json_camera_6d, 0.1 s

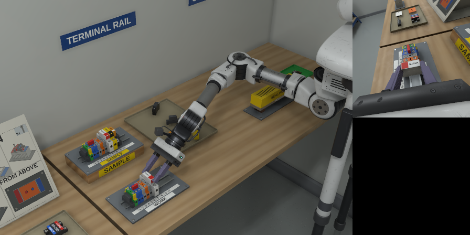R -85 193 1539, -58 81 -9, -68 -42 60, 44. Base. Camera 1975, 0 -82 -57
{"arm": {"position": [-0.085, 0.193, 1.539], "rotation": [-0.447, -0.414, -0.793, -0.677, -0.423, 0.602], "gripper": 0.044}, "base": [0.000, 0.000, 0.000]}

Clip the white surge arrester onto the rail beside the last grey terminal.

{"arm": {"position": [-0.085, 0.190, 1.536], "rotation": [-0.462, -0.393, -0.795, -0.677, -0.424, 0.602], "gripper": 0.034}, "base": [0.000, 0.000, 0.000]}
